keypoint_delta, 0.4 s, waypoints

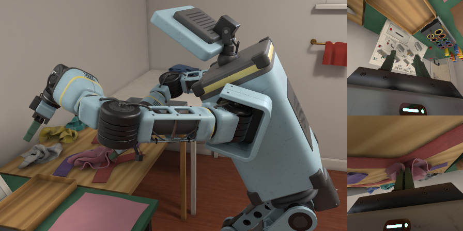R -263 663 1272, -59 72 36, -52 0 -85, 3. L -449 422 968, -60 79 -12, 18 -1 -98, 48. Base. Camera 1489, -1 36 93, 100 2 0

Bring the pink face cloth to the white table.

R435349552569554443578555449 L500500500 B500500500
